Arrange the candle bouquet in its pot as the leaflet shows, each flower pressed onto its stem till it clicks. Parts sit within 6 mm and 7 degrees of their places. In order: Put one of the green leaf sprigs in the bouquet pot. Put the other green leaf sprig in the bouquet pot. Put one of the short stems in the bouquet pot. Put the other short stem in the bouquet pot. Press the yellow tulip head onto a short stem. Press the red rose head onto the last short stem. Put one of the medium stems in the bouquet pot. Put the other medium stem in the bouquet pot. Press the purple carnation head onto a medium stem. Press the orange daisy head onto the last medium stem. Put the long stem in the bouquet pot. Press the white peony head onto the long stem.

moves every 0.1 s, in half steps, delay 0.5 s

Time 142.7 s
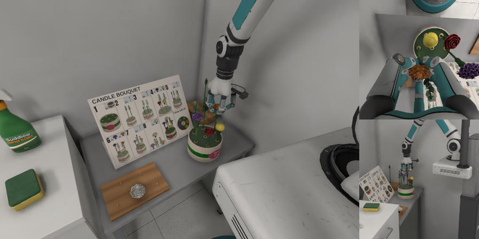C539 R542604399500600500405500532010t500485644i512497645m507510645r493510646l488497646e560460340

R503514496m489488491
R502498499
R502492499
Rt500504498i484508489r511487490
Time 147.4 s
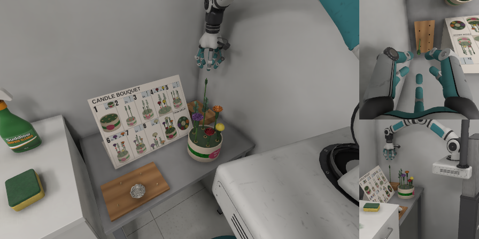C539 R537579459502600508408499539052t500466646i532490646m520527647r480528647l468490646e559482360

R502520499t500506500i495502500m496495500r504495500l505502500
R503538501t500509500i492503500m494492500r503496500l508503500
R504550500502502499500t500505500i496501500m497496500r503496500l504501500
R504560498t500505500i496501500m497496500r503495500l505501500
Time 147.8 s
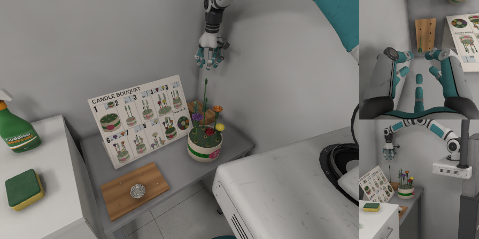C539 R537579461502600508408499539052t500466646i532490646m520527647r480528647l468490646e559484362

R501558497t500501499m499498499r501498499l502500499
R502550499t500505498i493502497m495493497r504494497l508502497
R502538499t500501500i498501500m499499500r501498500l502501500
R504530498t500501500i498501499m499498499r502498499l502501500
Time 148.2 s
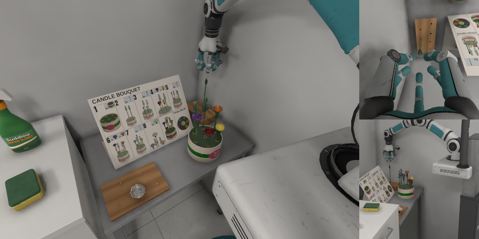C539 R537585461502600508408499539039t500473647i527492646m516522647r483524647l473492646e558486363

R501524497t500505498i493502497m496494497r505493497l507502497
Rt500499501i502499501m501501501r499501501l499500501
R501502497t500502500i496501499m498497499r502497499l504501499
Rt500497502i504499503m503504503r497504503l496499503
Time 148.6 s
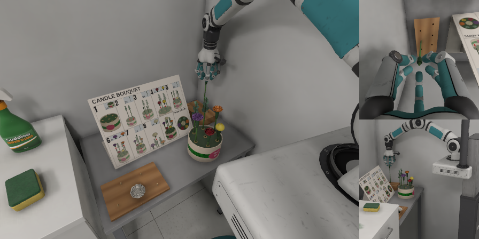C539 R537597461503600509408499540029t500477645i522493645m513517645r486519645l479493645e558491365

hold
Rt500500501i502499502m501501502r499501502l498500502
R502498499t500505500i497501500m498497500r502497500l503501500
Ri495502500m497496500r503495500l505502500
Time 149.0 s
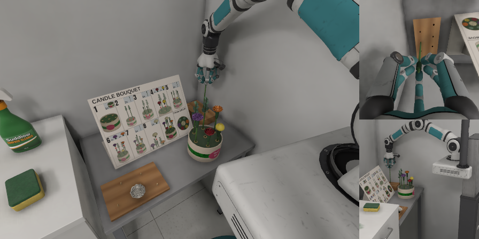C539 R537602461503600509408499540024t500479645i520493645m511515645r488516645l481494645e557494367

Rt500505500i495502500m496495500r504495500l506502500
Rt500505500i495502500m497496500r503496500l505501500
Rt500505500i495502500m496495500r504495500l506502500
Rt500505500i494502500m496495500r504495500l506502500
Rt500505500i494502500m496495500r504495500l506502500
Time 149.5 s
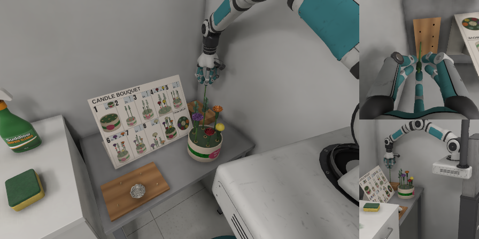C539 R537601461503600509408499540027t500479647i521493647m512517647r487517647l480494647e557493367

Rt500500499i494502500m499499499r501498499l502500499
Rt500504498i494502497m495494496r504494496l507502496
Rt500511494i486504491m490486490r510486490l516505490
Rt500517491i479507484m486480484r515480484l524508484
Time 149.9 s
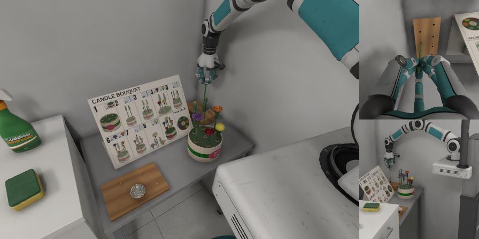C539 R537602461503600509408499540013t500485647i516495647m509512647r491512647l486495647e557494367

R502496499t500518489i477508482m484479482r516479482l526509481
R502486499
R502474499r515479482l525508482
R503462496t500516489
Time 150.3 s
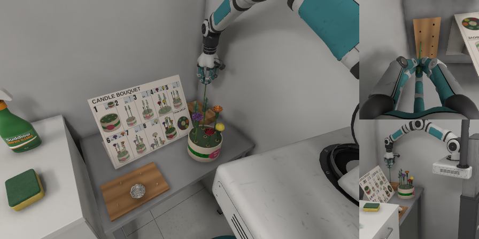C539 R537601461503600509408499540010t500487647i512496648m507510648r492510648l488496648e557494367

R503454496
R501448497
R498446492
R493438479
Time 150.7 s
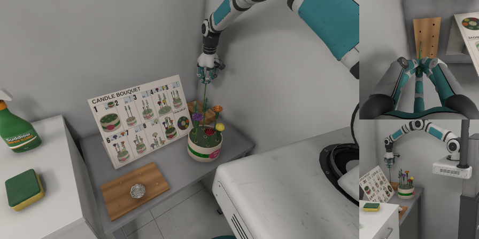C539 R537601461503600509408499540007t500489646i511497647m507509647r493509647l489497647e557493366

R488428464
R485420449
R484416439
R483416432498498501500
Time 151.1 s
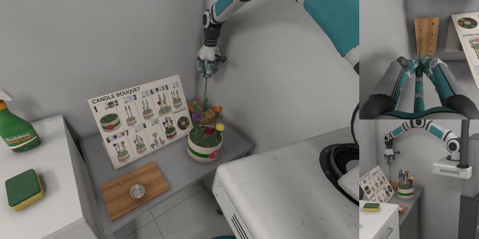C539 R537592461503600509408499540007t500489646i511497646m507509647r493509647l489497647e558489364

R484418430
R486420426
R490422424
R492424421
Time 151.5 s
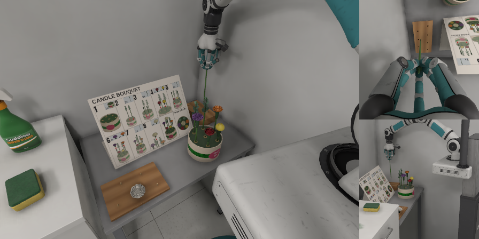C539 R535577454503600509408499540007t500489646i511497646m507509647r493509647l489497647e558477357

R494426420
R497430416
R499434412
R504440408
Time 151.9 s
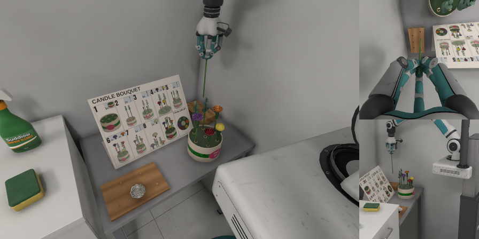C539 R531560440502600509408498539007t500489646i511497646m507509647r493509647l489497647e559462343

R508448403496500500500
R514470400
R517496403
R516540426
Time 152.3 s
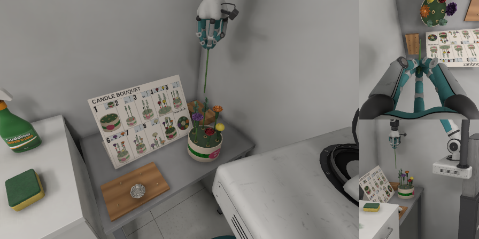C539 R529545423502600509408498539007t500489646i511497646m507509647r493509647l489497647e562451326

R514578452
R509600477
R503604494
R502602499
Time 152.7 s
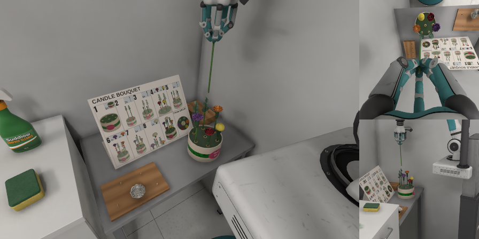C539 R530535403502600508408499539007t500489646i511497646m507509647r493509647l489497647e568444308

R502596499
R504580498
R504564498
R504544498
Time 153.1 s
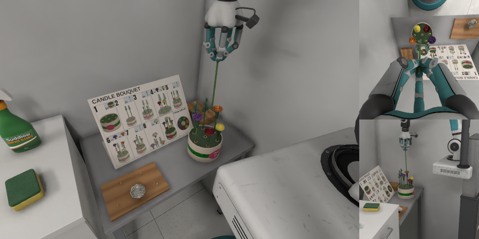C539 R532549391502600507408499539007t500489646i511497646m507509647r493509647l489497647e569443303

R504528498
R502512499
hold
hold
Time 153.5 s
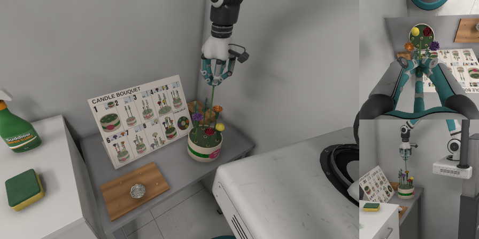C539 R532569391502600507408500539007t500489646i511497646m507509647r493509647l489497647e565446313

hold
R504500498501498502500
R504504498
R502506499502500504500t500516491i478507484l525509482
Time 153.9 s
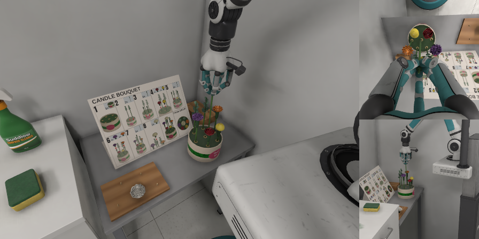C539 R532577391502600507408499539007t500489646i511497646m507509647r493509647l489497647e563447317

R502508499
R502508499504500503500
R502508499504500503500
R501508497
R502508499
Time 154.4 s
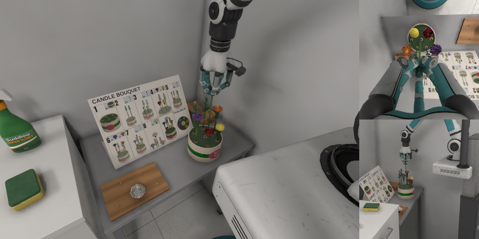C539 R532577391502600508407499538007t500489646i511497646m507509647r493509647l489497647e563447317

R502510499
R504510498
R504510498
R504508498
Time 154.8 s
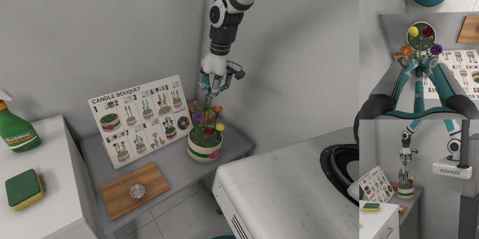C539 R532579391500600509408496538007t500489647i511497646m507509647r493509647l489497647e563448317

R504508498
R502510499
R502510499
R502510499
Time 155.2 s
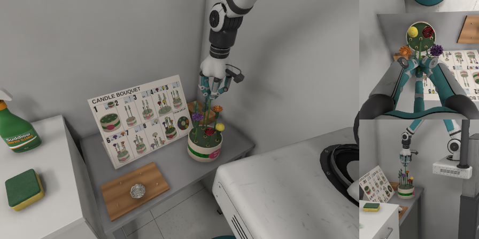C539 R532582391500600509408496538007t500489647i511497646m507509647r493509647l489497647e562448319

R504508498
R504508498
R504510498501500502500
R502510499
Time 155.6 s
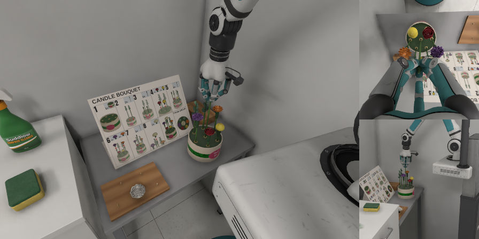C539 R532584391500600510408496538007t500489646i511497646m507509647r493509647l489497647e562449320

R502510499
R504510498
R504510498
R504508498
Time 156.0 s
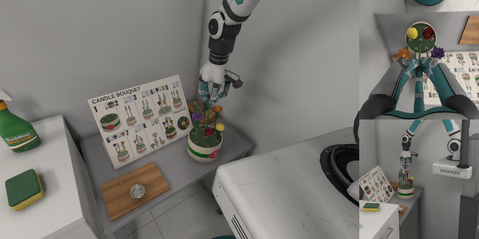C539 R532586391500600509408496538007t500489646i511497646m507509647r493509647l489497647e561450322

R502508499
R502510499
R502510499
R504510498
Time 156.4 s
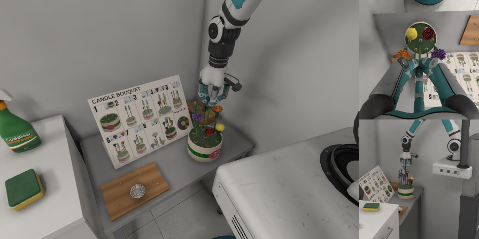C539 R532589392499600510408495538007t500489646i511497646m507509647r493509647l489497647e560450323

R504508498
R504508498
R502510499
R502510499
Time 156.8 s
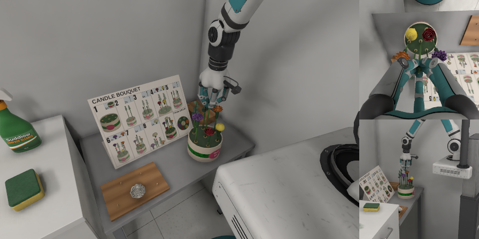C539 R532591392499600510408495538007t500489646i511497646m507509647r493509647l489497647e560451325

R502510499t499516490r514478482l525508482
R502508499
R502506499
hold
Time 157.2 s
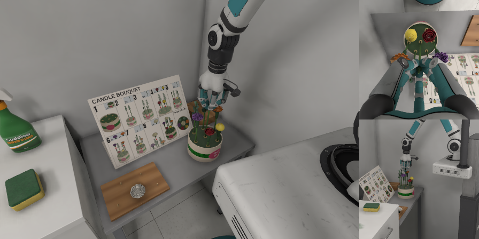C539 R532593392499600510408495538007t500489646i511497646m507509647r493509647l489497647e559452326

hold
Rt499512492i483505489m487484487r511483487l519506487
R504498498t500504497i494502496m495494496r504494496l507502496
Rt500499500i501500500m501500500r500501500l499500500
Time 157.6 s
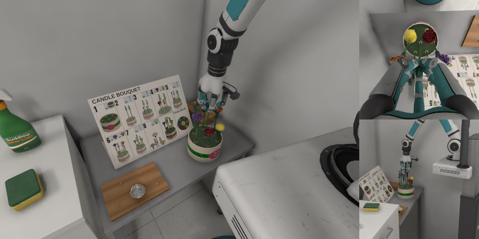C539 R532596392499600510408495538007t500489646i511497646m507509647r493509647l489497647e558453328

R503496496m500501500
R503486496m500501500r500501500
R501474497t500500499i500500499m500500499r500500499l500500499
R498460496t500497499i502499499m501502499r498502499l498499499
R492452489t500493500i506498499m504506499r496505499l493497499
R470458468t500489500i510497500m507509499r494508499l490496499
R445474447497500499500t500492501i508497501m505507500l492497500
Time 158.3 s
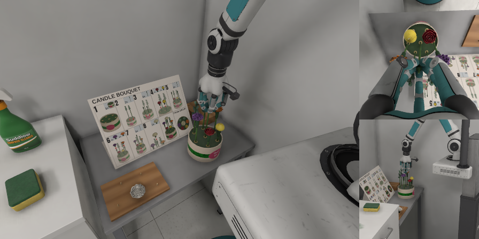C539 R532596391499600510408495538011t500487647i513496647m508511648r492511648l487496648e558453328

R427492434t500496500m503504500r497504500
R423506430496500500500
R424514427496500500500
R425518429496500500500
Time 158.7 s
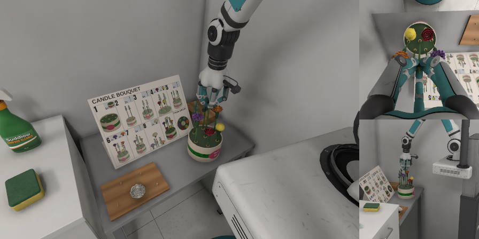C539 R531589391499599510408495538016t500484646i515496646m509513647r491513647l485495647e560450323

R425524429496500502500
R425526429495500503500
R427530430494500501500
R428534431
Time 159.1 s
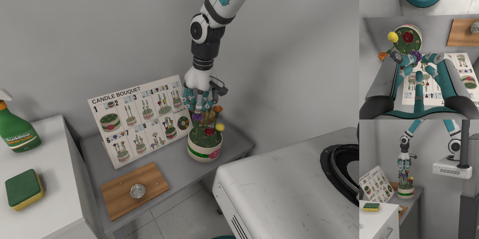C539 R516586378500600508408497538031t500476646i522493647m514519646r486519646l478493646e556449316

R428538431496500502500
R429542433495500503500
R431548437
R435554439496500500500
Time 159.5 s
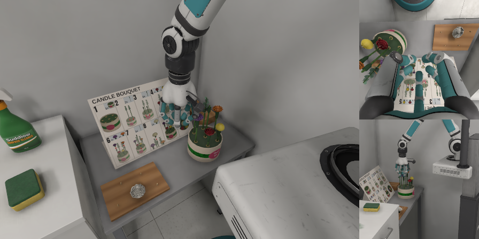C539 R500591363500600506408498539031t500476646i522493647m514519646r486519646l477492647e548450314

R442558445
R450562452496500502500
R464560465
R479554477
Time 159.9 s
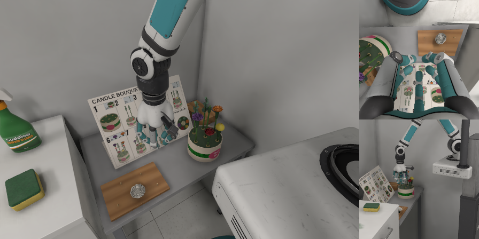C539 R484599348500600503408499539031t500476646i522493647m514519646r486519646l477492647e536455314

R490540489
R497528495
R501514497
hold
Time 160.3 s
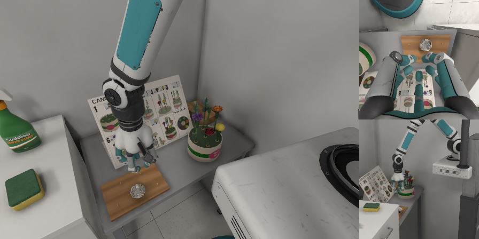C539 R471612336501600501408501539031t500476646i522493647m514519646r486519646l477492647e522464313

hold
hold
R504506498t500496500i504499500m502503500r498503500l496499500
R504518498t500493500i507498500m504506500r495506500l493498500
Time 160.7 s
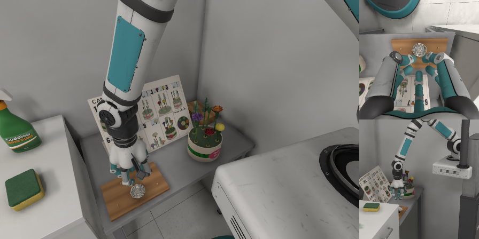C539 R467622333500600500408500539031t500476646i522493647m514519646r486519646l477492647e515471313

R502532499t500490500i510497500m506508500r494509500l490497500
R502542499t500490500i511497500m507509500r493509500l490497500
R503556496
R503564496
R504560498
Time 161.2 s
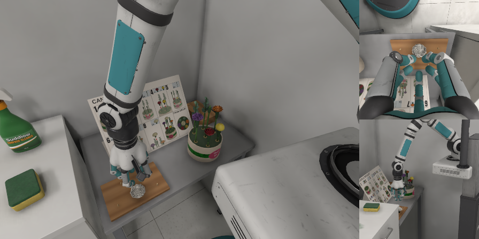C539 R467623333500600500408500539032t500475646i523493647m514520646r486519646l477492647e515472314

R502552499
R502542499
R504532498
R504524498
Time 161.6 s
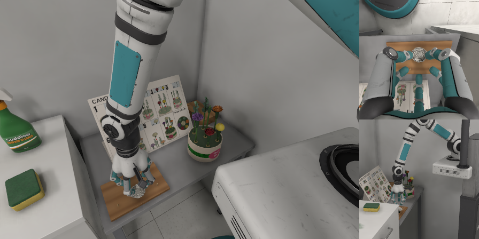C539 R467632333500600500408500539056t500464646i534489647m521529646r479529646l466489646e510478316

R502518499
R502510499
hold
R502498499
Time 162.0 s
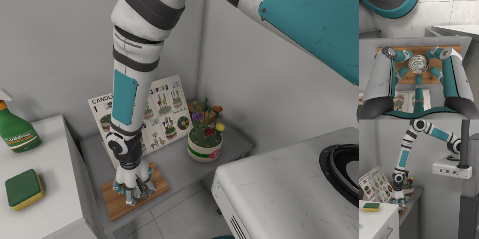C539 R467644333500600500408500539059t500463646i536489647m522530646r478530646l465489647e504488318

hold
Rt500501500i498500500m499499500r501499500l501500500
Rt500504500i495501500m497496500r503497500l505501500
Ri495501500
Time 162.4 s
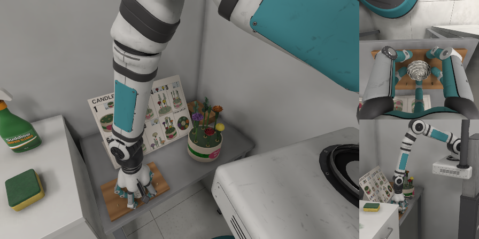C539 R467649333500600500408500539059t500463646i536489647m522530646r478530646l465489647e503491318

Rt500504500i495502500m497496500r503497500l505502500
Rt500504500i495502500m497496500r502496500l505502500
Rt500504500i495502500m497496500r502496500l505502500
Rt500504500i495501500m497496500r502496500l505502500
Rt500504500i495501500m497496500r503497500l505502500
Rt500504500i495502500m497496500r503497500l505502500
Rt500504500i495502500m497496500r503497500l505502500
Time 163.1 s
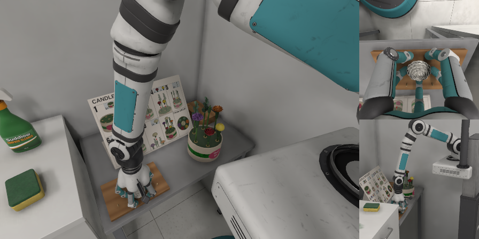C539 R467649333500600500408500539051t500467646i531490647m520527646r480527646l469490647e503491318

Rt500504500i494502500m497496500r503496500l505501500
Rt500504500i494502500m497496500l505501500
Rt500504500i494502500m497496500r503496500l505502500
Rt500499500i494502499m500500499r500499500l501501499
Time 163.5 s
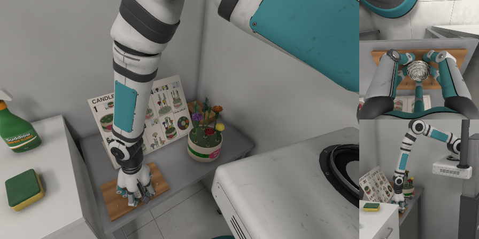C539 R467649333500600500408500539040t500472646i526492647m516522647r483523646l475492647e503491318

Rt500498500i494502499
Rt500498500i494502499r499501500
Ri495502500
Ri495501500l500499500
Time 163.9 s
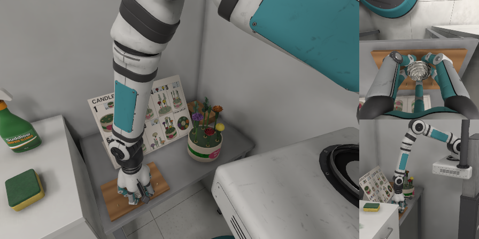C539 R467649333500600500408500539031t500477646i520494647m513518647r486520647l480493647e503491318

Ri494502499l500499500
Rt500503499i495501497m498497499r504496498l504501499
Rt500508496i489504492m494491495r508490494l511503494
Rt500512494i483506487m490486491r512484490l517505490
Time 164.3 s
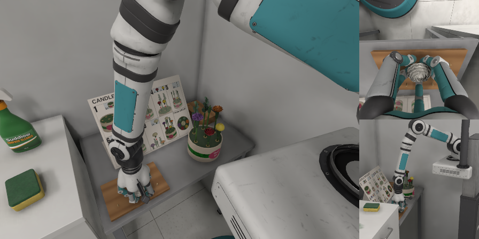C539 R467649333500600500408500539030t500476646i514496647m513518646r486519647l481494646e503491318

Rt500510495l515505491
Rt500503499i488504492m496495497r506491495l510504495
R502496499m497497498l510505495
R502488499i488504492
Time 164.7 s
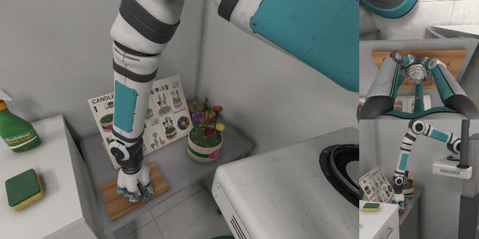C539 R467649333500600500408500539030t500477646i510497648m513518646r486519647l481494646e503491318

R504476498r506491494l510505494
R504458498
R505442502m497496497
R515428512t500502499i487504492l511505493
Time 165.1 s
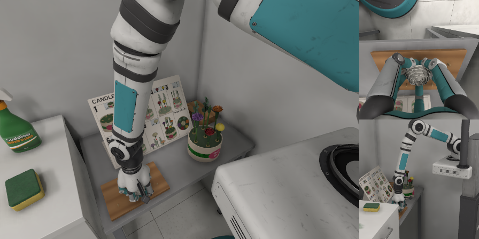C539 R467649333500600500408500539014t500485642i508498644m508510642r490514644l486494644e503491318

R529420525r506490494
R545420539t500503498i486505490m496495496r507489493l512506492
R556424547i485505490
R561428552
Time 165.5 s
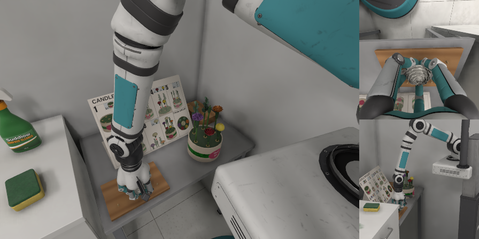C539 R468644333500600500408500539014t500485643i508498644m508511642r490514644l486495644e504487318

R563432555
R565434556t500502499
R566434558
R566436558
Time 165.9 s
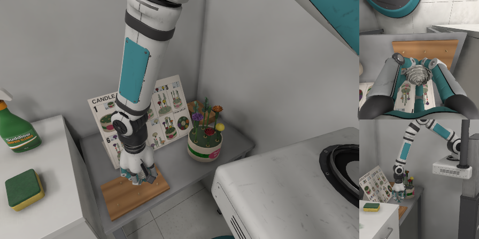C539 R473628338500600500408500539014t500485642i508498645m508510642r490514644l486495644e514474318

R566438558
R568438557r507488493
R569438559i485506490
R569440559
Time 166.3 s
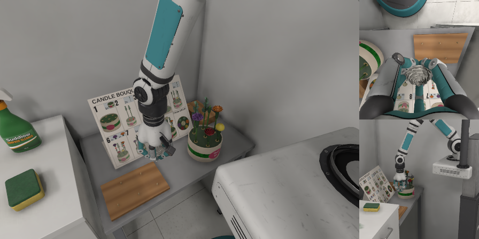C539 R486614350500600500408500539014t500485642i508498644m508510642r490514644l486495644e529463321

R568442561
R568444561500500500500
R570446561l512507492
R570450561
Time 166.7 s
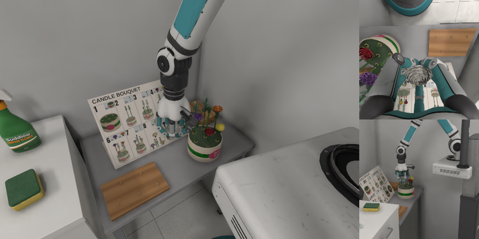C539 R500601362499600500408500539014t500485642i508498644m508510642r490514644l486495644e543455321

R566456558m495495497
R557468549
R547480539
R534496525t500502500r507488492
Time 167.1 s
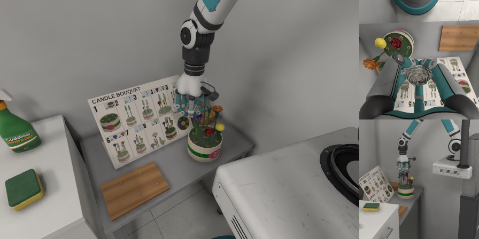C539 R514588375499600500408499539014t500485642i508498644m508510642r490514644l486495644e554450319

R519508515
R510508506
Rt500502499
hold
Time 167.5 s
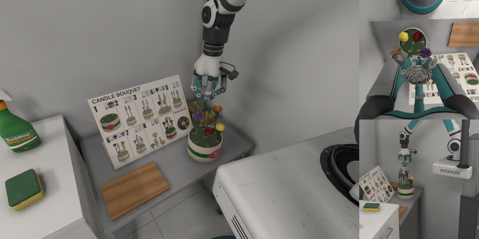C539 R527579387499600499408499539014t500485642i508498644m508511642r490514644l486495644e561449319

hold
R502500499
R502504499
R501506497
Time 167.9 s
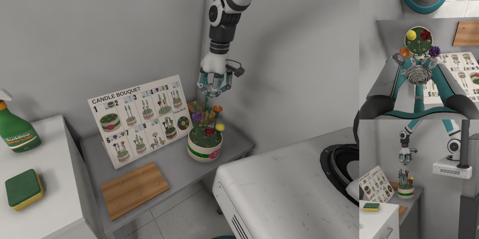C539 R532580392499600499408500539014t500485643i508498645m508511642r491514644l486495644e562449322

R502508495r506488492
R503508494
R503510494
R502510495
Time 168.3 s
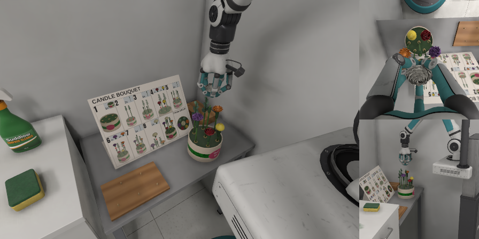C539 R532580391500600500408500539014t500485643i508498645m508511642r491514644l486495644e562449322

R501508493
R501508493
R502508495
R502510495
